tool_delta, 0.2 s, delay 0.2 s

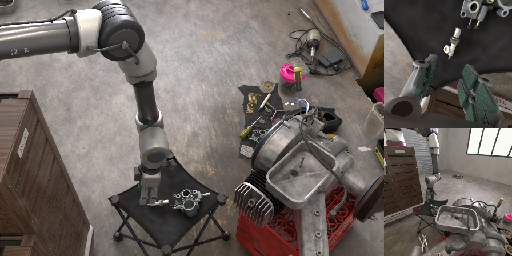R -161 1205 715, -17 98 -3, 15 0 -99, 48. Camera 1564, -1 77 63, 100 1 0

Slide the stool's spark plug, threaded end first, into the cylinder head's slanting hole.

R499501537501500499476
